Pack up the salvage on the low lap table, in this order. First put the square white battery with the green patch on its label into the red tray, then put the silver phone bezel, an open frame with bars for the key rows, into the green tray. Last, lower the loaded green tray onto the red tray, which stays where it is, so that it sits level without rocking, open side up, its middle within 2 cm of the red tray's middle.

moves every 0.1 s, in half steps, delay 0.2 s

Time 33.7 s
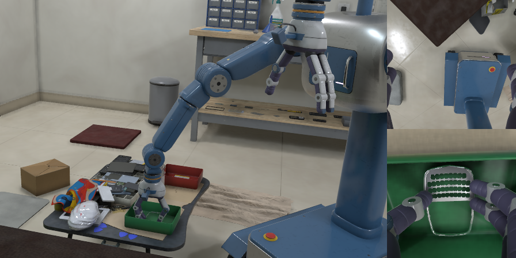C517 R476684580500600501402500520043t500469646i512529647m488529647e524559592 L554541457500600500446500584126t500575645i512426647m488426647e622454500

Rt500513497i500491498m500491498
R507490504t500505498i500498499m500498499
Rt500496500i500506500m500505500
R505490503t500492500i500509500m500508500
R505490503t500491500i500509500m500508500
R507488504t500495500i500505500
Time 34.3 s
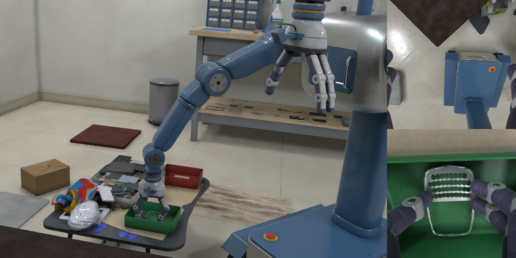C517 R476683580500600501402500520046t500468645i512531647m488531647e524558592 L554541457500600500446500584126t500575645i512426647m488426647e622454500

R507488504m500502500
R505486503
R503470503
R503450503500504500500
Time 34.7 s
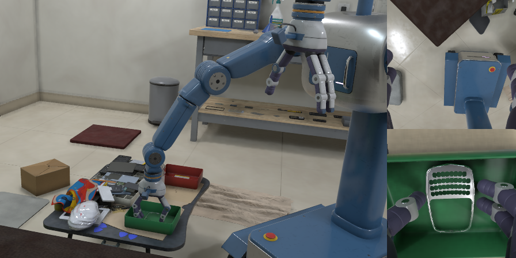C517 R476683580500600501402500520059t500461646i512537647m488538647e523556592 L554541457500600500446500584126t500575645i512426647m488426647e622454500

R506436511498520502500
R508434520493538503500
R510454527488554499500
R509478533486566499500
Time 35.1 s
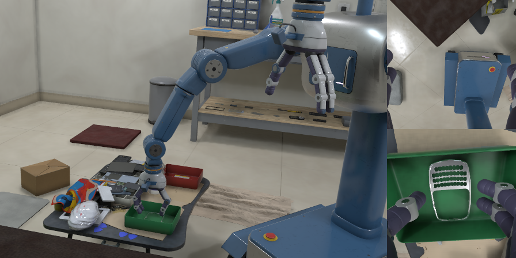C517 R476674580499600500403499526059t500461646i512537647m488538647e519545592 L554541457500600500446500584126t500575645i512426647m488426647e622454500

R510490537484572497500
R512496538485574495500
R511498535485572493500
R512500538483572492500
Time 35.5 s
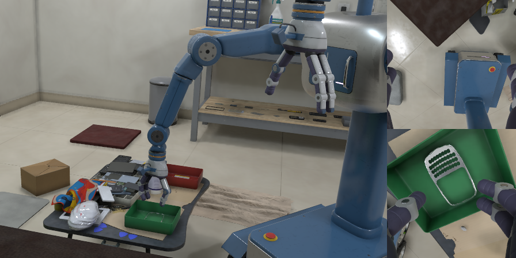C517 R478668587498599490430506571059t500461646i512537647m488538647e515535602 L554541457500600500446500584126t500575645i512426647m488426647e622454500

R513500536484570490500
R513498534484566490500
R514498530486560491500
R512500527488552489500
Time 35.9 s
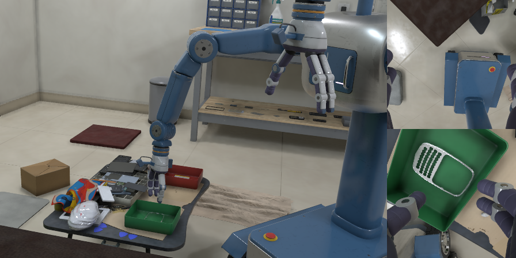C517 R479668595496598480477519596059t500461646i512537647m488538647e513534610 L554541457500600500446500584126t500575645i512426647m488426647e622454500

R509500523490542492500
R509498516491532494500
R508498510495518497500
hold
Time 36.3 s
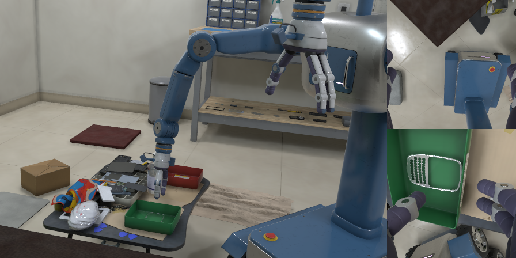C517 R481668599495596474511527596059t500461646i512537647m488538647e513535615 L554541457500600500446500584126t500575645i512426647m488426647e622454500

hold
hold
R504508501t500512500i500488500m500488500
R506520499498500500500
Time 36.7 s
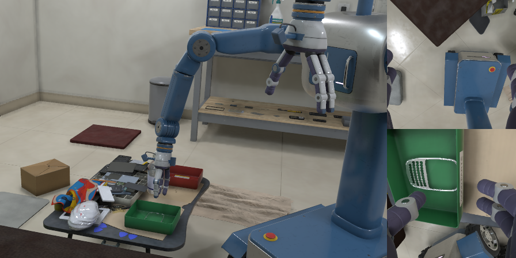C517 R481668600494596472519529594059t500461646i512537647m488538647e513535616 L554541457500600500446500584126t500575645i512426647m488426647e622454500

R506524499t500512500i500488500m500488500
R506524499t500502499i500498499m500498499
R506524501t500505499i500496499m500496499
R506524501t500505500i500495500m500495500
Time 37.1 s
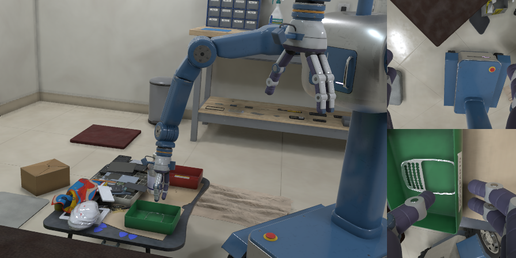C517 R481673600495596471519529594035t500473646i512526647m488526647e514539615 L554541457500600500446500584126t500575645i512426647m488426647e622454500

R506524501t500504500i500496500m500496500
R506522501t500503500i500496500m500496500
R506522501t500504499i500497499m500497499
R506520501t500502500i500498500m500498500
